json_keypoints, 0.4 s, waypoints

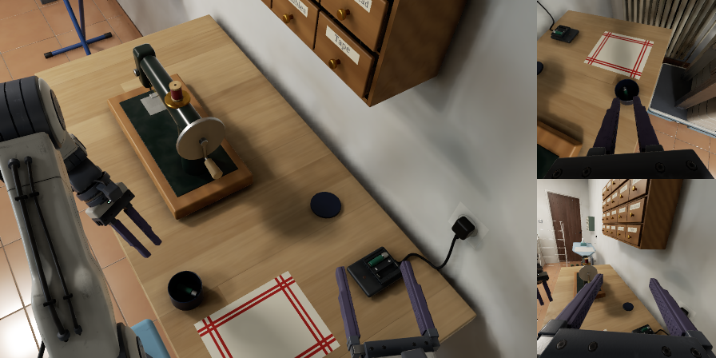R 647 111 418, 44 90 -7, 90 -44 1, 80. L 426 464 151, 29 -60 -74, -90 -43 0, 22. Camera 355 -49 1031, 33 49 -81, 85 -53 3
{"right": {"points": [593.9, 3.3, 426.3, 601.8, 132.7, 417.5, 691.6, 88.6, 418.4]}, "left": {"points": [390.9, 536.2, 240.5, 406.9, 454.7, 151.3, 444.7, 472.9, 151.4]}}

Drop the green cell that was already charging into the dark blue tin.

{"done": true}
